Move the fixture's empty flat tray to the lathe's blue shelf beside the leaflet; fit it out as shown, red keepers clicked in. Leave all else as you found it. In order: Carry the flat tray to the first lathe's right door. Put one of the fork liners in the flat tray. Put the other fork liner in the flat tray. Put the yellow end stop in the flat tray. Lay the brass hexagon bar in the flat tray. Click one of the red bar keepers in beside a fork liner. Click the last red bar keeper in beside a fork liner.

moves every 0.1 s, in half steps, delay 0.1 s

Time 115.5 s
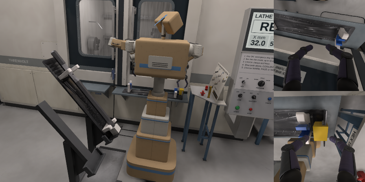C524 R635680714495599492596503473058t500462646i500537646e650578678 L508654722525594523403525503036t500527646i500474647e442563697

R488468501504550525500 L556476515474474472500
R487476502504556529500 L555476514474476472500
R487480502504560532500e563524453 L556476515474474472500
R486482501504558532500 L555478514472474473500
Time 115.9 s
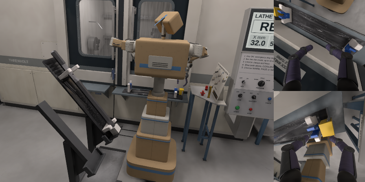C524 R632674715475597500578521441058t500462646i500537646e663576672 L521649725540591510412541478036t500527646i500474647e445563699

R485480504506558531500 L555478514472474473500
R484480502506558531500 L555478514474476472500
R484480502506560531500 L555478514473474470500
R482482503506560531500 L554480512474474472500e516520508
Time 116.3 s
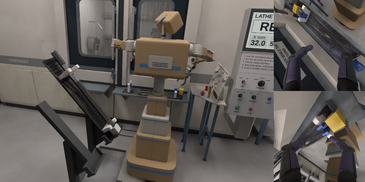C524 R628670717458589519539537415058t500462646i500537646e676581660 L533645728556583501427550453036t500527646i500474647e448566701

R481482502506558531500 L554480512474474472500e515520506
R481482502507558532500 L555478514474474472500
R480482503507558532500 L554478512474474472500
R480480503507560532500 L555478514474474469500
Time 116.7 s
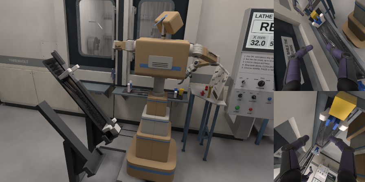C524 R624667719453577542491543410058t500462646i500537646e683588647 L546640731571570498449550430036t500527646i500474647e451571702

R480480503506560531500 L554480515474474469500
R480482503507558530500 L554480512474474472500
R478482504507558530500 L554480512474474472500
R476482505507560530500 L556480511474474472500
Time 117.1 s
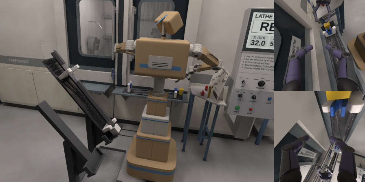C524 R620663721460565564445539426058t500462646i500537646e685595637 L558636735584554500474542413036t500527646i500474647e454579702

R474480505507560530500 L556480511474472472500
R475480504507560530500e461556492 L554480512474472472500
R475480504507560530500 L554480512474474472500
R475482506507560530500 L556480511474474472500e531540494
